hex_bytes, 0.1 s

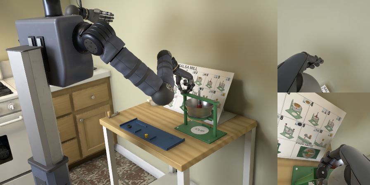R 203 485 1370, 0 100 0, 99 0 17, 17, tips 10 31 124, 24 63 125, 6 63 124, -10 41 57, -21 40 52. L -165 82 1612, 98 19 0, 3 -16 -99, 96, tips 15 12 123, 21 -106 124, 4 -106 125, -13 -107 122, -28 -104 102. Base. Camera 693, -3 33 94, 100 8 0

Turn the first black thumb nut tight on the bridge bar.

8068017FF7FC806829FAE800800800800800800800800800800800800800800800800800800800800800000800800800800800800800800800800800800800800800800800800
